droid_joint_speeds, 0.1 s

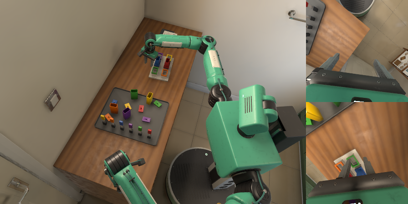R joints 82 97 -76 96 -88 95 -51, 414 -677 965, 0 1 -100, 76 -65 0, 40. L joints 109 29 -92 87 106 -97 59, 618 117 1092, 0 0 -100, 0 100 0, 110. Torso joints 572. Base. Camera 558 349 2052, -11 -54 -84, -99 11 6

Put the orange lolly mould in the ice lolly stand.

[-0.04, -0.41, 0.10, 0.10, -0.05, 0.06, 1.22, 0.64, 0.00, 0.00, 0.00, 0.00, 0.00, 0.00, 0.00, 0.00, 0.000, 0.000, 0.000, 0.00]
